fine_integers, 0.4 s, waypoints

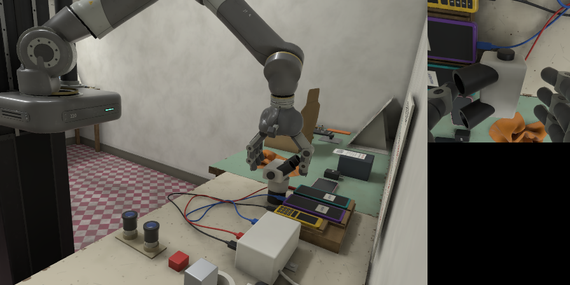R 643 241 879, 5 21 -98, -99 11 -3, 110, tips 0 -68 176, 30 66 178, 0 65 179, -30 65 178. Camera 751 -535 1146, -36 89 -28, 92 39 7
64332,24121,87873,-19748,22021,1861,11024,0,-6806,17581,3034,6569,17845,0,6548,17850,-3034,6550,17827

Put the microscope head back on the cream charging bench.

64389,24067,95270,-19753,22029,1859,11023,0,-6756,17591,3034,6582,17807,0,6643,17821,-3034,6442,17800
